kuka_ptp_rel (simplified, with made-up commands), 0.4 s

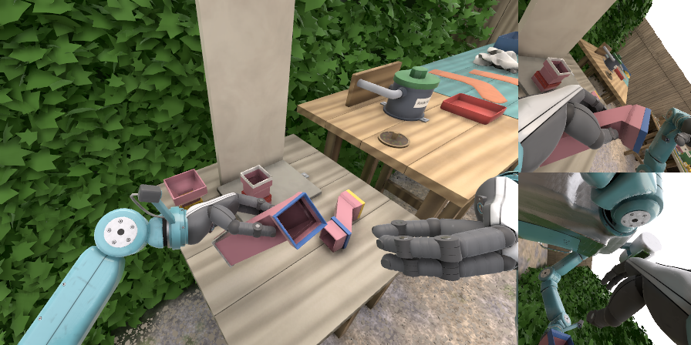R joints 15 27 41 138 -41 89 98, 320 -209 303, 47 81 -34, -60 58 56, 57, tips 15 11 124, 21 83 125, 4 83 125. L joints 52 7 -42 93 90 -57 49, 462 -139 197, -65 -76 -2, -74 62 27, 24, tips 16 -27 124, 20 -66 125, 2 -65 125. Torso joints 144. Base. Head -20 40. Camera 224 -30 524, 72 -27 -64, -35 -94 0

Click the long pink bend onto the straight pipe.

R: PTP_REL {A1 4.59, A2 -2.52, A3 -11.23, A4 -6.47, A5 -16.30, A6 2.49, A7 -14.11}
L: PTP_REL {A1 0.64, A2 -1.02, A3 1.54, A4 -2.87, A5 11.03, A6 2.36, A7 3.58}
L: GRIP(8.7)
